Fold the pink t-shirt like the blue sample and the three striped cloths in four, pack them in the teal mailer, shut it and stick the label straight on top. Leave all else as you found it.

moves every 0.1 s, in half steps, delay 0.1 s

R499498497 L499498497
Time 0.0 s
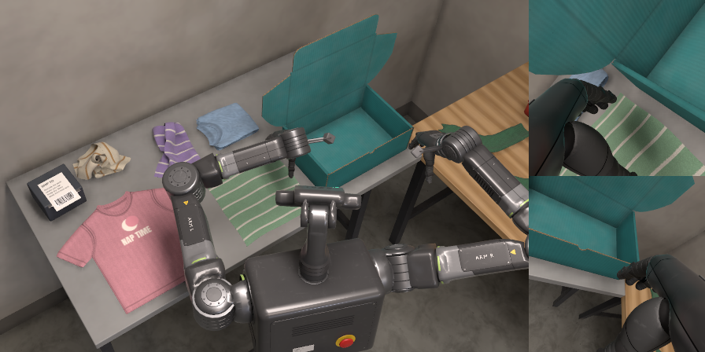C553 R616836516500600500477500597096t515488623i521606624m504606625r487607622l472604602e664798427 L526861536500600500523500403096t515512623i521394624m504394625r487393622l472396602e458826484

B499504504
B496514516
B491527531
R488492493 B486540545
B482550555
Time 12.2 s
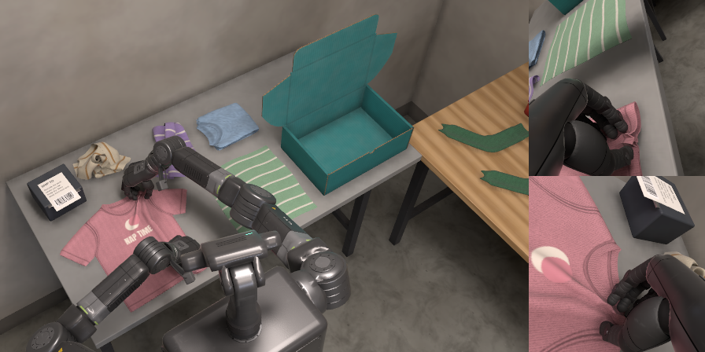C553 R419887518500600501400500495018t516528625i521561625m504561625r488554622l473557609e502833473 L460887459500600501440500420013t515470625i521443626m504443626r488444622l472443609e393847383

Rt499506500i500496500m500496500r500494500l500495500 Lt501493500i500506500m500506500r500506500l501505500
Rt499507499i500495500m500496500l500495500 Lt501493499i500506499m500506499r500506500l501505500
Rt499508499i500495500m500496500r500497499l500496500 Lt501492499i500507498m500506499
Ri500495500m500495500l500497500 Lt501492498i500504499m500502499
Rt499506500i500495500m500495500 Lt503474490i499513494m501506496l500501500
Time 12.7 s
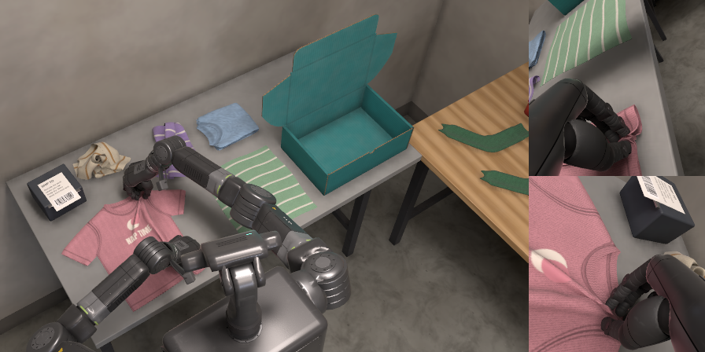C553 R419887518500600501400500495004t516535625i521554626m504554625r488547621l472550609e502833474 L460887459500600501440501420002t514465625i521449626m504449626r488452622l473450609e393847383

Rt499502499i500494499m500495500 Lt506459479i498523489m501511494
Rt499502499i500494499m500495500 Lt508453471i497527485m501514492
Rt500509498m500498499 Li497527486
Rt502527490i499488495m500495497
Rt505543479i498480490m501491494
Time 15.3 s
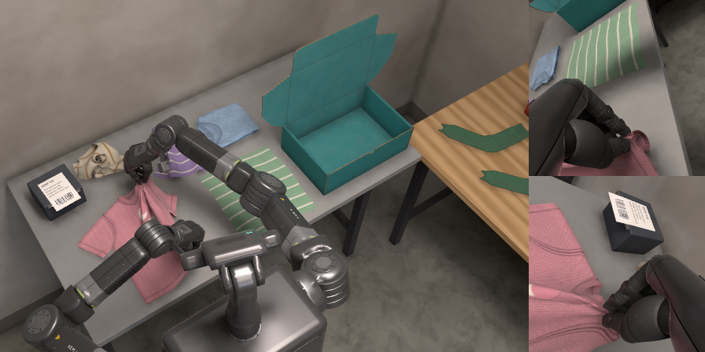C553 R422866519500600501400500495000t516538625i522552626m504551626r488547621l472549609e509827480 L464866460500600501440500420000t515462625i522449626m502451626r488453622l473451609e392837391

R506478500 L508480501t507452470
R504488500 L503490499t507452470
L501494498
hold
hold
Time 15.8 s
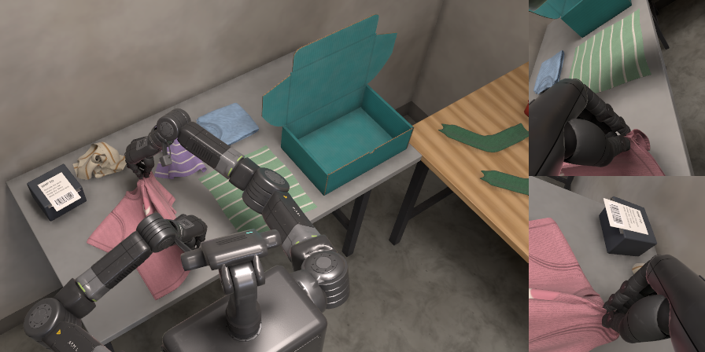C553 R423862520500600501400500495000t516538625i522552626m504551626r488547621l472549609e510826480 L465863460500600501440500420000t515461625i522448626m503451627r488453622l473451609e392835392

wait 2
R503494499 L503494499
R504488500 L504488500
R509476504 L510476502
R513464505 L514466503
R519452508 L520452508
R524444510 L526444511
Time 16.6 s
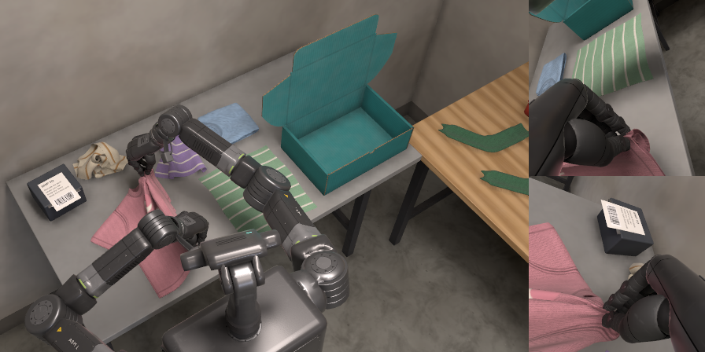C553 R426856521500600501400500495000t516538625i522552626m504551626r488547621l472549609e512823481 L467857461500600501440500420000t515461625i522448626m503451627r488453622l473451609e394832396

R528438516 L529438514
R530436517 L531438515
R532438517 L532438517
R532438517 L534440518
R534440518 L534438518
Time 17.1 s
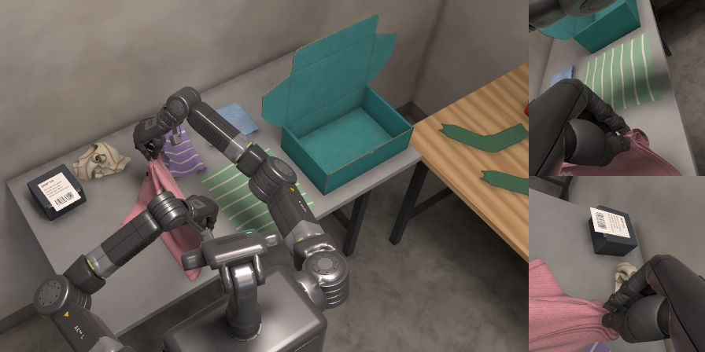C553 R433842525500600501400500495000t516538625i522552626m504551626r488547621l472549609e515817484 L475842466500600501440500420000t515461625i522448626m503451627r488453622l473451609e400823405

R534440518 L536440517
R535442521 L536442519
R537442521 L537444520
R538444522 L538446522e534446529
R540446523 L540448523e529428525
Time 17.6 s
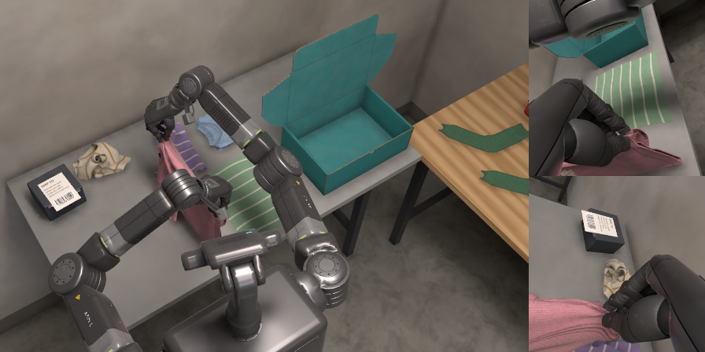C553 R442828531500600500400500495000t516538625i522552626m504551626r488547621l472549609e518808486 L484829471500600500440500420000t515461625i522448626m503451627r488453622l473451609e409813414

R541446526 L542448524e528414520
R541450526 L542448524e529408514
R541452526 L542450524e531412508
R538456522 L533460520e533434509
R524470514 L520478510e521470506
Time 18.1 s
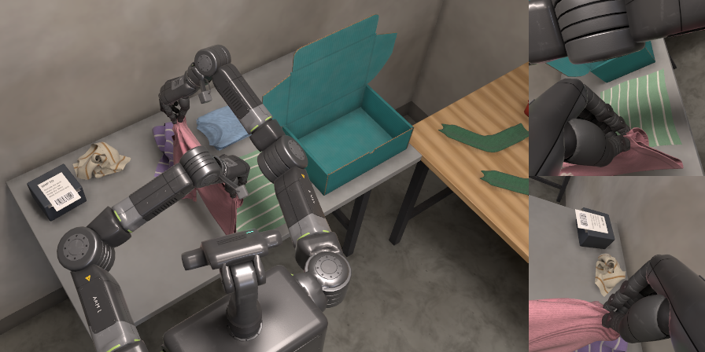C553 R452817538500600500400500495000t516538625i522552626m504551626r488547621l472549609e520799486 L494817478499600500440500420000t515461625i522448626m503451627r488453622l473451609e416792417

R509488504 Le507494503
R499496497
hold
hold
hold
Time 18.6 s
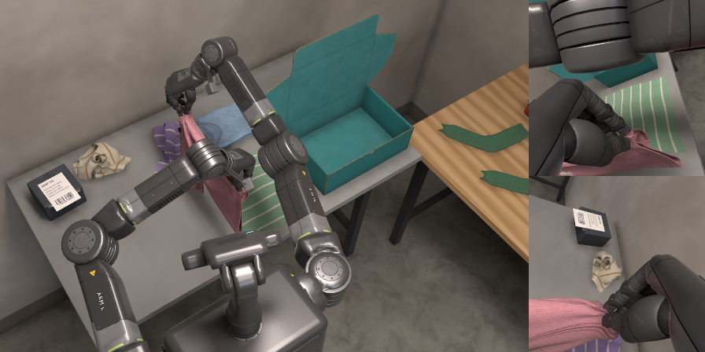C553 R453816539500600500400500495000t516538625i522552626m504551626r488547621l472549609e519797486 L494817478500600501440500420000t515461625i522448626m503451627r488453622l473451609e417791417

hold
hold
hold
hold
hold
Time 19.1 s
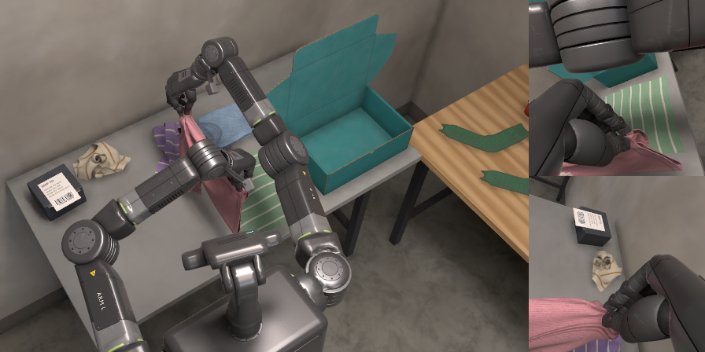C553 R454816539500600500400500495000t516538625i522552626m504551626r488547621l472549609e519797486 L494817478500600501440500420000t515461625i522448626m503451627r488453622l473451609e417791417

hold
hold
hold
hold
hold
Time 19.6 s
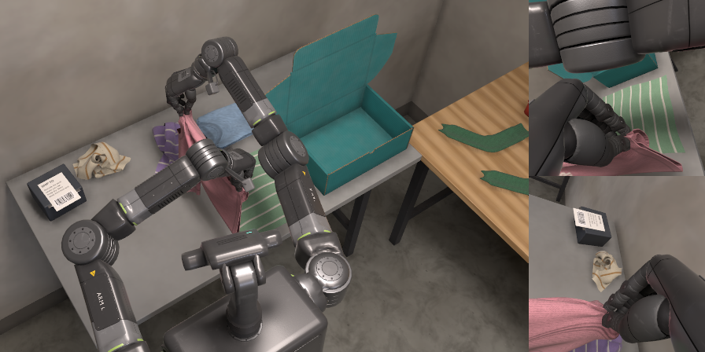C553 R454816539500600501400500495000t516538625i522552626m504551626r488547621l472549609e519797486 L494817478500600501440500420000t515461625i522448626m503451627r488453622l473451609e417791417

hold
hold
hold
hold
hold
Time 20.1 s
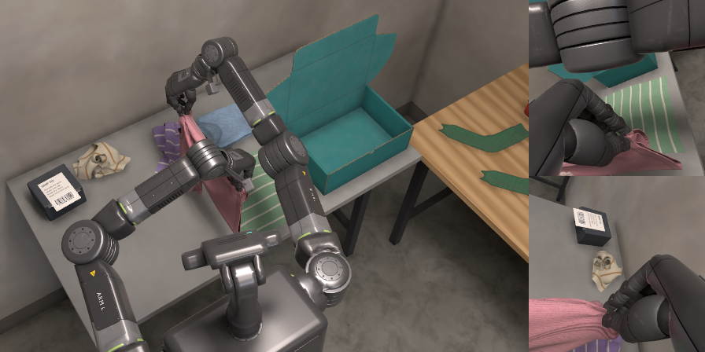C553 R454816539500600501400500495000t516538625i522552626m504551626r488547621l472549609e519797486 L494817478500600501440500420000t515461625i522448626m503450627r488453622l473451609e417791417

hold
hold
hold
R504498500
R513502505 L500500496e499488497
R523506512 L502502494e496482494
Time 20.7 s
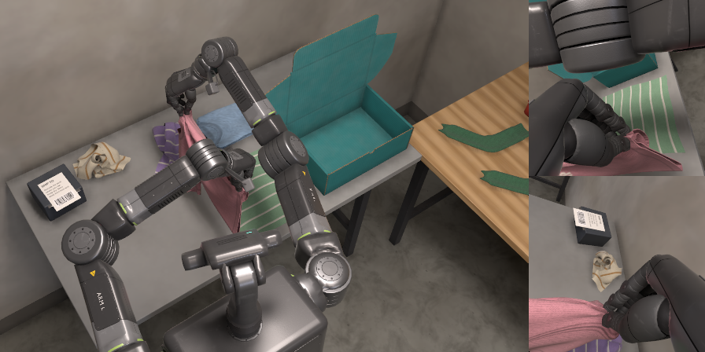C553 R454816539500600501400500495000t516538625i522552626m504551626r488547621l472549609e520797486 L494817478500600501440500420000t515461625i522448626m503450627r488453622l473451609e417790417

R531510515 L502504494e496482494
R527514513 L500508494e497490497
R515516506 L497512492e491492494
R491518490 L488516487e483490489
R469518475 L479516478
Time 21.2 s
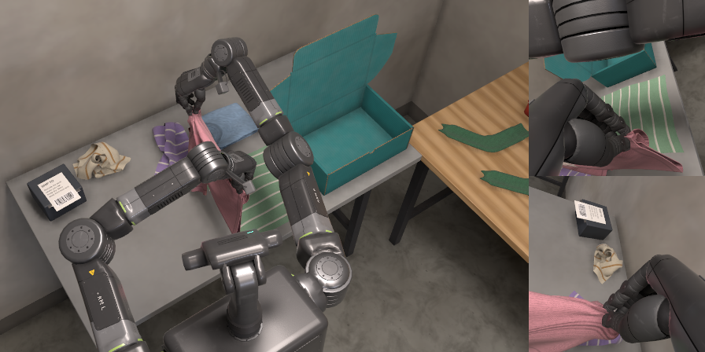C553 R459819542500600500400500495000t516538625i522552626m504551626r488547621l472549609e523800487 L494819478499600501440500420000t515461625i522448626m503450627r488452622l473451609e415787415

R451518461 L469518470e464516483
R444518453e487524499 L462518467
R440518452e486520497 L458520466
R441520454 L458522466
R446524457 L461524464
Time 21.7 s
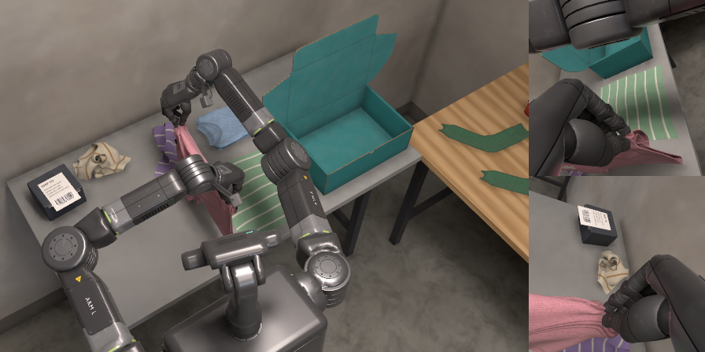C553 R446825532501600501400501495000t516538625i522552626m504551626r488547621l472549609e520806487 L485825471500600501440501420000t515461625i522448626m503450627r488452622l473451609e404791410

R453524461 L460524466
R455526462 L460528466
R455526462 L458530466
R457530463 L459530464
R457532463 L458532466
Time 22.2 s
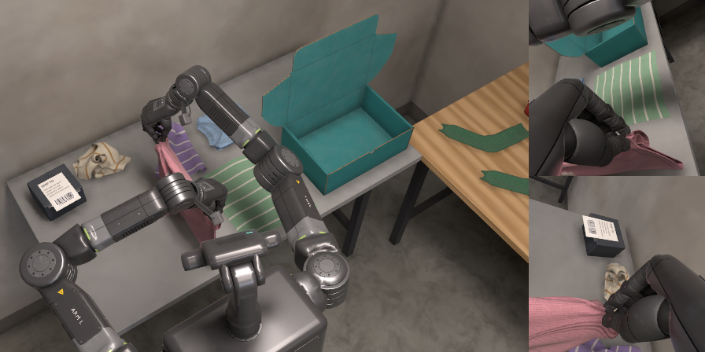C553 R435831525500600501400500495000t516538625i522552626m504551626r488547621l472549609e516812485 L476832464500600501440501420000t515461625i522448626m503450627r488452622l473451609e394796402

R458534466 L462534467
R459536468 L463536470
R461538469 L465538470
R465542470 L465542470
R465542470 L468544472
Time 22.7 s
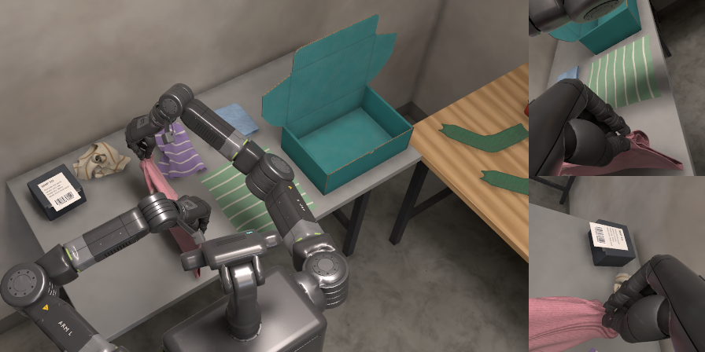C553 R424842517501600501400501495000t516538625i522552626m504551626r488547621l472549609e511817483 L465842456500600501440500420000t515461625i522448626m503450627r488452622l473451609e386803394

R466544471 L469546475
R466544473 L469546475
R468546474 L468546474e477522460
R466546473 L468546472
R468546472 L468546474
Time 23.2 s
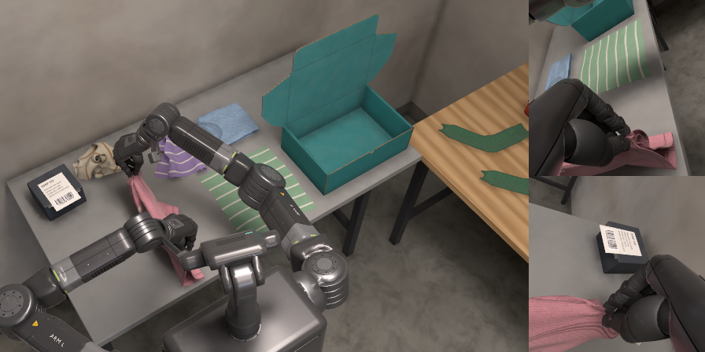C553 R416852511500600500400501495000t516538625i522552626m504551626r488547621l472549609e506823479 L458852451500600501440500420000t515461625i522448626m503450627r488452622l473451609e380809384

R468546474 L470546473
R469546475 L469546475
R469546475 L469548475
R469546475 L469548475
R469546475 L469548475
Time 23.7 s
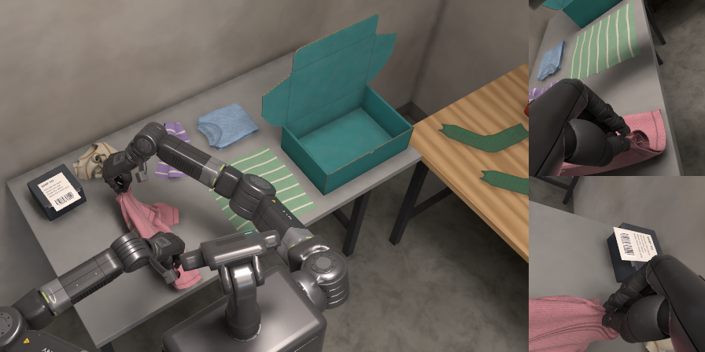C553 R407865504501600501400501495000t516538625i522552626m504551626r488547621l472549609e500827474 L449865445500600501440501420000t515461625i522448626m503450627r488452622l473451609e375816374

R469548475 L469550475
R471546475 L469548475
R471546475 L471548475
R472546478 L471546475
R472544478e468496474 L472544478
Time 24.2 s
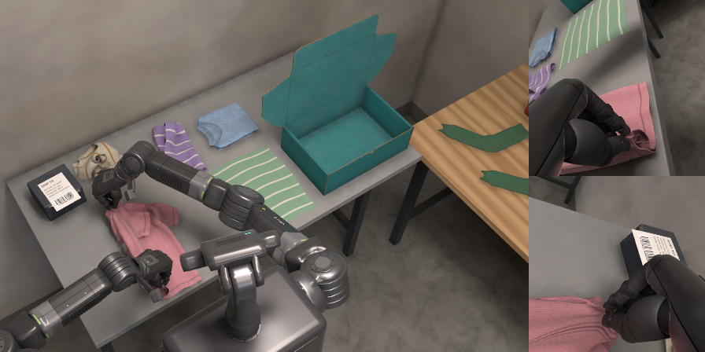C553 R400876499501600500400501495000t516538625i522552626m504551626r488547621l472549609e493830468 L442877439500600501440500420000t515461625i522448626m503450627r488452622l473451609e373822363

R477538482e472490480 L475538481
R482528486e474488483 L483532484
R489520491e480490485 L489520489
R494510493e485492489 L494512493
R499502497
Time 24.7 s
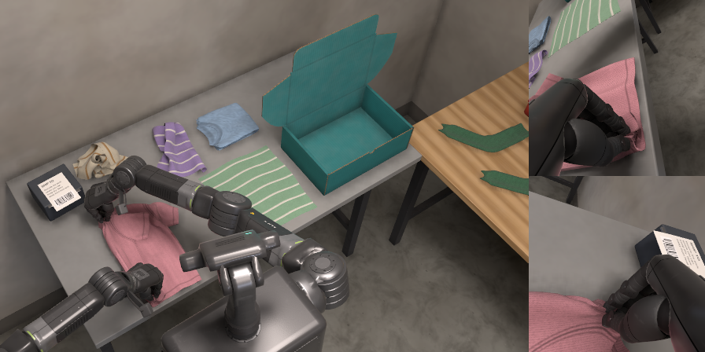C553 R395885496501600501400501495000t516538625i522552626m504551626r488547621l472549609e487828464 L437885436500600501440501420000t515461625i522448626m503450627r488452622l473451609e372824358

hold
L503500499
R503498499
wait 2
R506500500 L503502499
R508504501 L503504499
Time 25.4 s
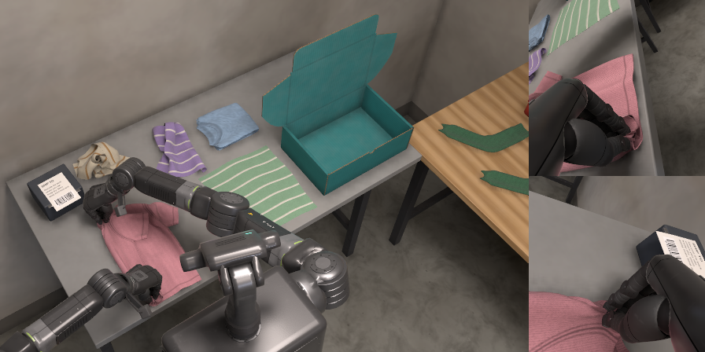C553 R395885495500600501400500495000t516538625i522552626m504551626r488547621l472549609e487828464 L436886435500600501440501420000t515461625i522448626m503451627r488453622l473451609e372824357

R508504501 L503506499
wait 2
L503500499
hold
Rt505545474i497474487m502487493r500502501l500502500 Lt506456474i496527486m502513492r500498500l499498500
Rt502524488i499494497m501501497r499512502l497510502 Lt503478490i499510495m501498497r499488501l496489502
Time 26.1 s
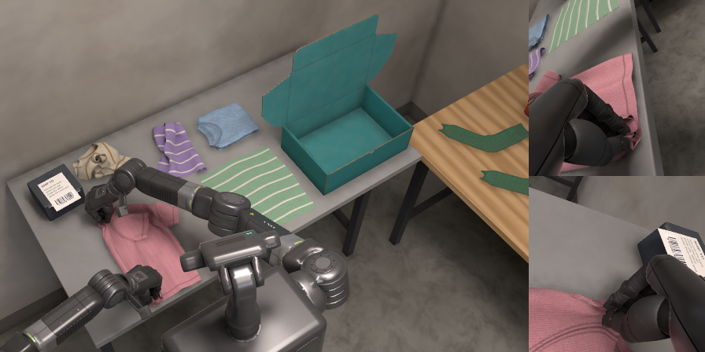C553 R395886495500600501400500495000t516538625i521552626m501550626r487548622l472550609e488829464 L436886436500600501440501420000t515461625i522447626m503450626r488452622l472450609e372825357

Rt500494499i500515501m501516500r499522501l499524501 Lt500509499i499487499m501482499r499478501l499477501
Rt499478500i500522499m502524500r500525500l500525500 Lt500521500i499478500m501479500r500475501l501476500
Rt499474500i499522499m502520499r501514499 Lt500526500i498478499m501483499r501486499
Rt499482500i500513498m501512499r501509499l502508499 Lt500517500i499480498m500487499r501491499l502491499
Rt500495500m500504500 Lt500505500i499487498m500493500r500496499l501496499
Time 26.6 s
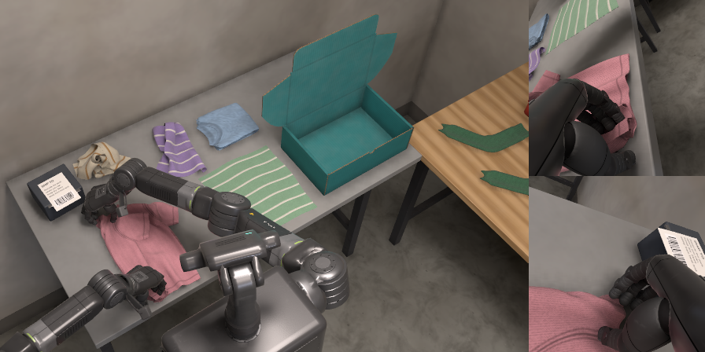C553 R395886496500600501400500495044t515517624i521576625m504575625r488573622l472577610e488829464 L436886435500600501440500420043t515483624i520424625m504427625r488426622l472423610e372825357

Ri501500500l501502499
Ri500499500 Li500500501m500500501
Rt500501500r500501500 Li501505501
Ri499500500 Li501506501
Li501506501
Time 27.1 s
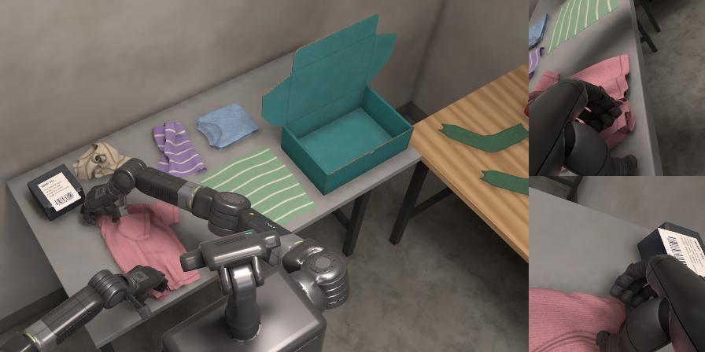C553 R395886496500600501400500495044t515517625i521576625m504576625r488577622l473579609e488829464 L436886435500600501440500420045t515483625i521422625m504424626r487423622l473421609e372825357

hold
hold
Li500502500
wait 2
R504498500
L504500500i499500500
hold
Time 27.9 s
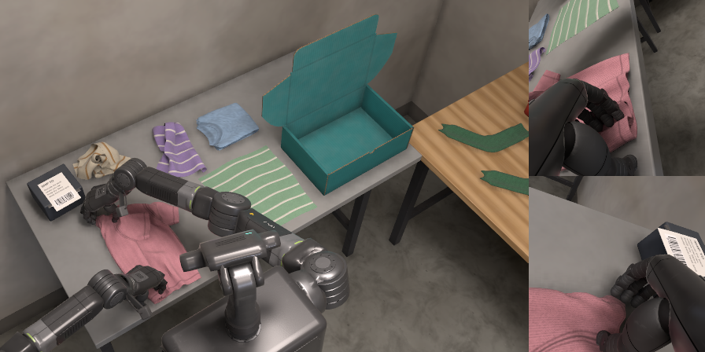C553 R395886496500600501400500495044t515517625i521577625m504576625r488577622l473579609e488829464 L437886435500600501440501420044t515483625i521425626m504424626r487423622l473421609e372825357

hold
hold
R504492500 L502494501i500499500
R504486500e506490511 L502486501
R504472500e512482518 L502474501
R507462499e515482521 L503462499e495476502
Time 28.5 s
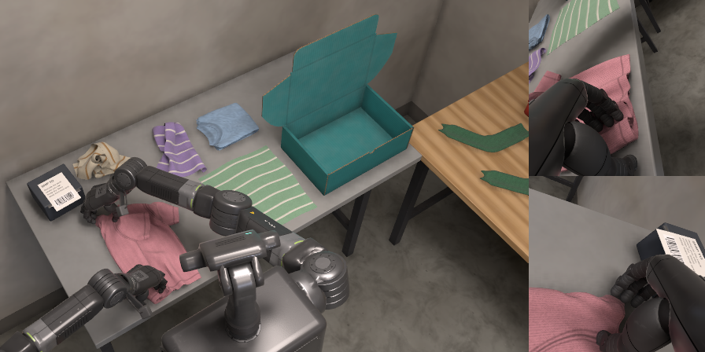C553 R396883496500600501400500495044t515517625i521577625m504576625r488577622l473579609e489827466 L437883436500600501440501420044t515483625i520424626m504424626r487423622l473421609e372824358

R512452496e521484524 L503452499
R516448498 L503448499
R522446500 L506446502
R525448502500498500500 L505448504
R533448505 L507450505
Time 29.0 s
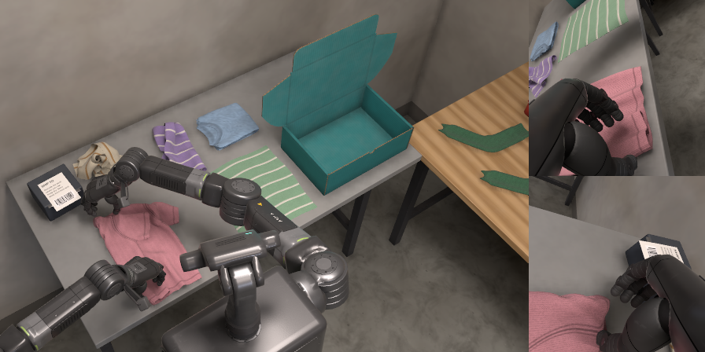C553 R400871496500600501400500495044t515517625i521577625m504576625r488577622l473579609e496824473 L437871436500600501440501420044t515483625i520424626m504424626r487423622l473421609e371818358

R538450507500496500500 L510450508500498500500
R546454510498496499500 L513452512500496500500
R550454514497496501500 L514454512500496500500
R558458517497496501500 L514458514500496500500
R563460519500494500500 L515462517500494500500
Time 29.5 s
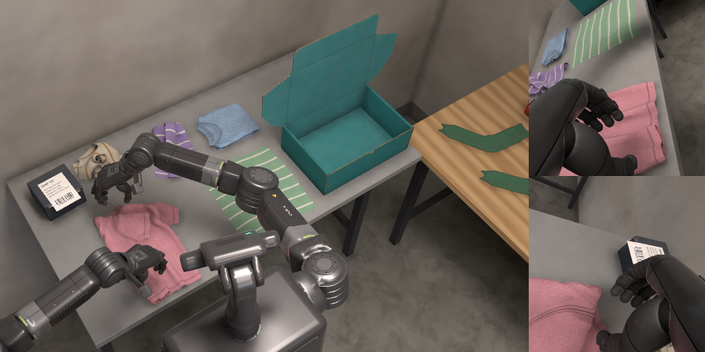C553 R410861498500600500400500492044t515517625i521577625m504576625r488577622l473579609e508822480 L439862438500600501442501418044t515483625i520424626m504424626r487423622l473421609e371813362

R569464522500492500500 L518464520500492500500
R573468523500492500500 L520468521500492500500
R578472525500492500500 L520474521500494500500
R578478525498492499500 L520478521500494500500e509482532
R571484522498494499500 L518484518500494500500
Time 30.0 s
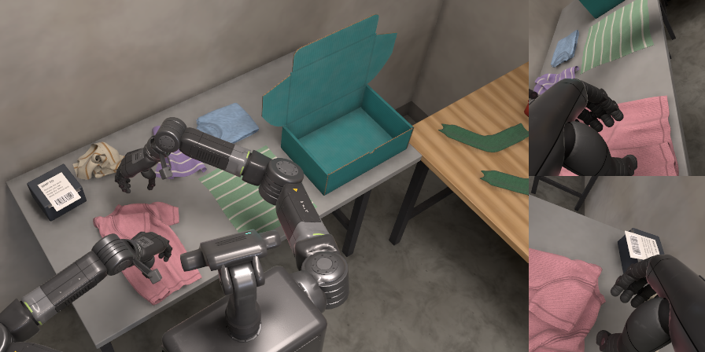C553 R429854505499600501401500485044t515517625i521577625m504576625r488577622l473579609e523821486 L444854444500600501447501415044t515483625i520424626m504424626r487423622l473421609e373810369

R558490517498494499500 L515488515500494500500
R539494511 L510494508
R523494507 L507496505500498500500
R512496503
hold
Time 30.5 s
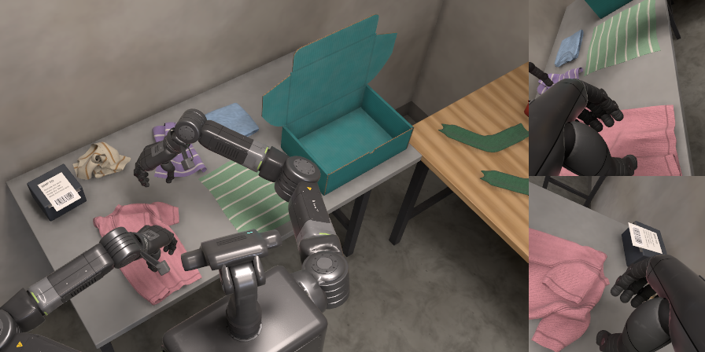C553 R437853507500600500401500483044t515517625i521577625m504576625r488577622l473579609e530822487 L446853446500600500450500414044t515483625i520424626m504424626r487423622l473421609e374808373

L501498498
R501498498
hold
hold
hold
R499498497 L499498497
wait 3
R501500498 L497498501
L491500505500498500500
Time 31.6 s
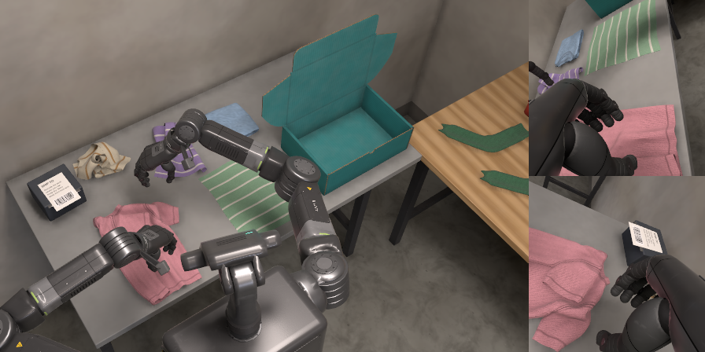C553 R436853507500600500401500483044t515517625i521577625m504576625r488577622l473579609e530822487 L445853446500600500449500414044t515483625i520424626m504424626r487423622l473421609e374808373

R503504497500502500500 L481502514
R504508495 L472504521500496500500
R507514494503504499500 L459506531502496501500
R507518494502506501500 L453508537502494501500
R507520494500506500500 L448514542500494500500
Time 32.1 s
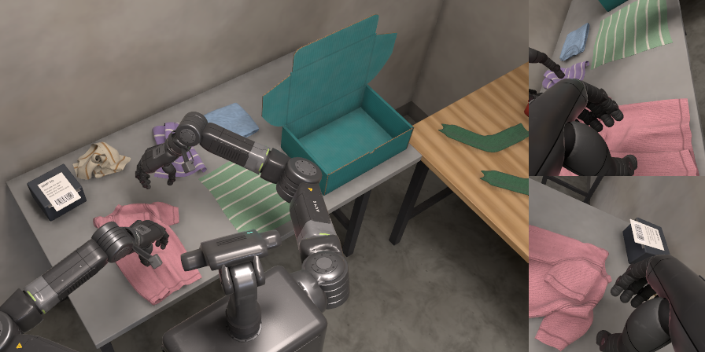C553 R437856507500600501401500485044t515517625i521577625m504576625r488577622l473579609e532823487 L437855453500600501452501412044t515483625i520424626m504424626r487423622l473421609e374809372

R507522494500506500500 L450516542500494500500
R507522494500506500500 L450520544500494500500
R507526494 L450522542
R507526494500504500500 L450524542502496501500
R507526494 L453524541502496501500e507508516
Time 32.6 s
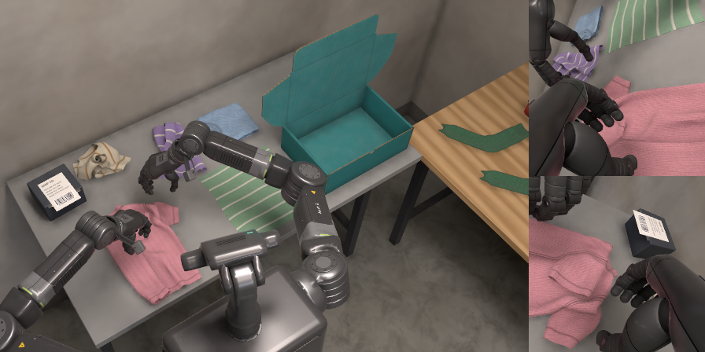C553 R439863505500600501400500490044t515517625i521577625m504576625r488577622l473579609e534827486 L424861465500600500456500410044t515483625i520424626m504424626r487423622l473421609e375813374

R507528494500502500500 L457526543
R507528494500502500500 L457528543
R507530494 L457532543
R507532494 L456536545
R507534494 L457542547
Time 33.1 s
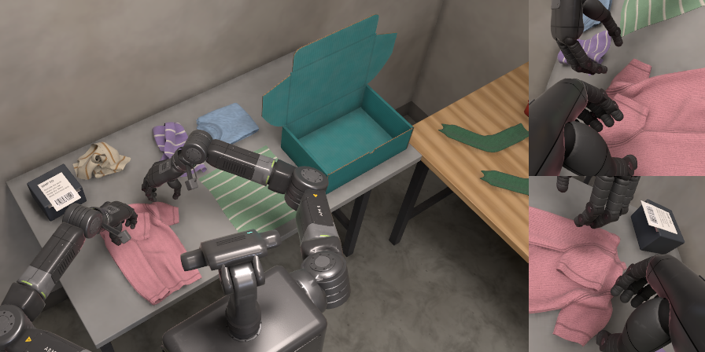C553 R440870505500600501400500491044t515517625i521577625m504576625r488577622l473579609e537831485 L414868475500600500457500410044t515483625i520424626m504424626r487423622l473421609e378816380

R509534495 L457546547
R507536494e508512497 L464546539
R506536496e506510496 L472546532
R503536497 L486542518
R503534499 L493534506
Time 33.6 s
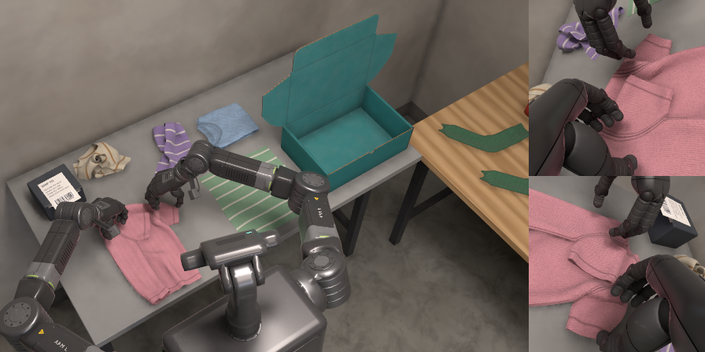C553 R441880504500600500400500491044t515517625i521577625m504576625r488577622l473579609e538834484 L406881485500600500457500410044t515483625i520424626m504424626r487423622l473421609e384823387

R502534496 L501528498
R502532496 L499526497
R501526498 L501520498
R500520500 L501516498
R499512497 L501508498
